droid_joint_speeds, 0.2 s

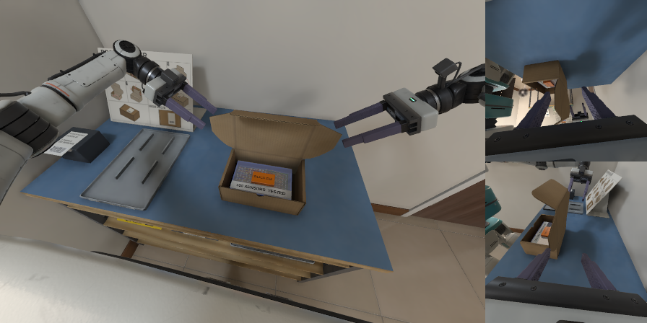R joints 95 42 -104 53 -25 84 -90, 564 -193 172, -10 82 -57, 99 8 -6, 79. L joints 78 46 -69 55 131 -92 -82, 553 219 174, -9 -82 -57, 100 -7 -5, 79. Torso joints 314. Base. Head 12 50. Camera 145 16 478, 63 13 -77, 21 -98 0

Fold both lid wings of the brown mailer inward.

[0.00, -0.01, 0.00, 0.02, 0.00, -0.02, 0.02, 0.38, 0.08, -0.35, -0.02, -0.54, -0.05, -0.22, -0.16, 0.38, 0.000, 0.000, 0.000, 0.00, 0.00, 0.00]
